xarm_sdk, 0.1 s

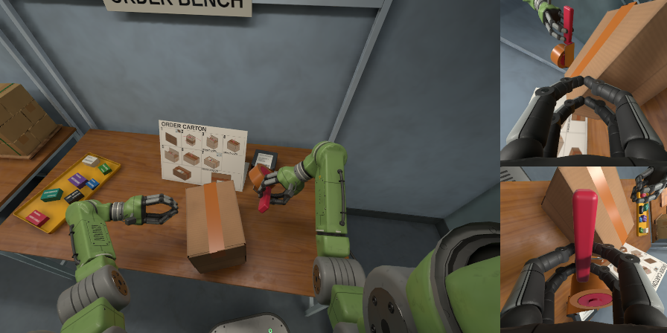R 491 -140 261, 10 64 -76, 51 63 59, 15, tips 18 -16 145, 18 15 146, -18 14 146, -18 -17 146. L 515 180 231, 7 -96 -29, -58 19 -79, 0, tips 18 6 146, 18 -6 146, -18 -4 147, -18 8 146. Base. Camera 110 -13 892, 63 -12 -77, -18 -98 0
right.set_servo_cartesian([490.8, -139.7, 260.9, 142.3, -15.3, 152.4])
right.set_gripper_position(102)
right.move_thumb(18.3, -15.9, 145.0)
right.move_index(18.4, 15.2, 145.9)
right.move_middle(-18.4, 13.8, 146.1)
right.move_ring(-18.4, -17.4, 146.1)
left.set_servo_cartesian([515.3, 180.3, 230.7, -109.9, -32.9, -164.8])
left.set_gripper_position(0)
left.move_thumb(18.4, 6.3, 146.1)
left.move_index(18.4, -6.4, 146.3)
left.move_middle(-18.4, -4.2, 146.5)
left.move_ring(-18.4, 8.5, 146.4)
base.move(0.0, 0.0, 0.0)

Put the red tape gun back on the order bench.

right.set_servo_cartesian([496.0, -175.2, 222.3, 148.2, -8.0, 155.2])
right.set_gripper_position(2)
right.move_thumb(18.0, 8.6, 131.9)
right.move_index(19.4, -24.2, 120.3)
right.move_middle(-17.4, -23.2, 122.0)
right.move_ring(-17.4, 22.6, 123.0)
left.set_servo_cartesian([504.7, 183.5, 223.2, -106.4, -24.5, -169.5])
left.move_thumb(18.4, 2.8, 144.9)
left.move_index(18.4, -2.3, 144.4)
left.move_middle(-18.4, 0.0, 144.6)
left.move_ring(-18.4, 4.4, 144.7)
base.move(0.1, 0.0, 0.0)
